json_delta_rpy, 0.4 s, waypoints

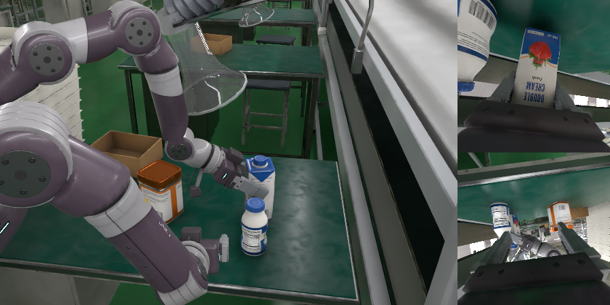R 435 219 119, -11 88 -47, -99 -12 0, 94. L 534 462 105, 80 22 -56, -27 96 0, 67. Camera 591 -374 653, -14 87 -48, 99 15 0

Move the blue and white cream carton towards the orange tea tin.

{"right": {"position": {"x": 0.1, "y": 0.0, "z": -0.1}}, "left": {"position": {"x": -51.7, "y": -17.1, "z": 0.2}, "rotation": {"roll": 0.3, "pitch": 0.2, "yaw": 17.9}, "grip": 0.67}}
